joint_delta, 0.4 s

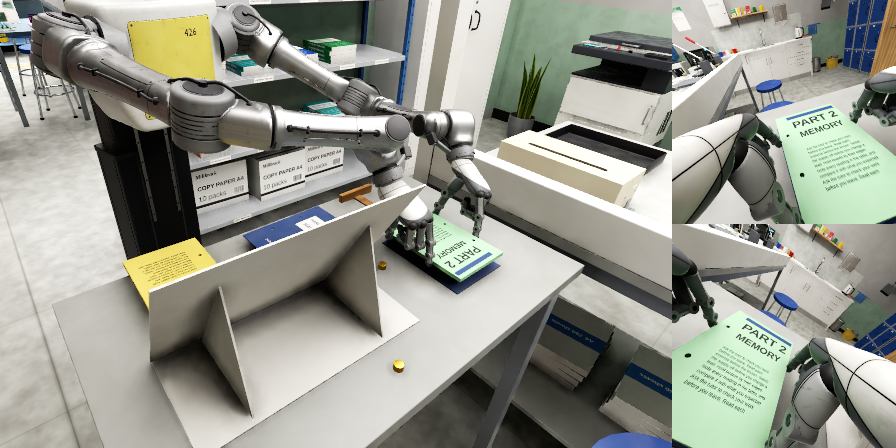R joints 82 16 -75 53 -132 70 -98, 772 56 40, 4 6 -100, 95 -31 2, 69, tips 9 -9 132, 16 105 136, 7 47 81, -11 43 72. L joints 50 36 -35 73 62 -58 25, 811 208 42, -7 -38 -92, -98 19 0, 71, tips 9 10 132, 17 -106 136, 6 -47 81, -11 -43 71. Torso joints 722. Base. Camera 1054 -636 565, -48 69 -55, 81 59 4

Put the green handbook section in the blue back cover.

R500494501492499496501497t501502501i503499500m500500500r501500500 L499495499498503504496485t501495502i504509502m500500500r501500500 B500500500
